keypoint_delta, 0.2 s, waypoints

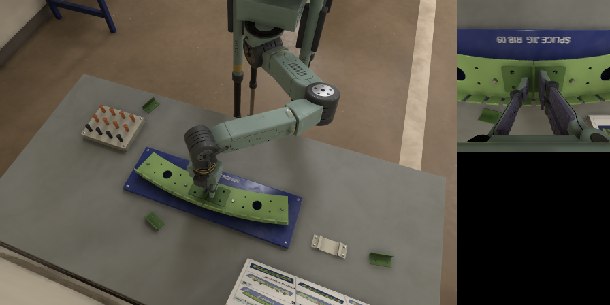R -87 898 389, 0 100 -3, 94 -1 -35, 18. Base. Camera 1823, -3 87 50, 100 3 0

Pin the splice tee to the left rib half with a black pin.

R500489500 B500500500
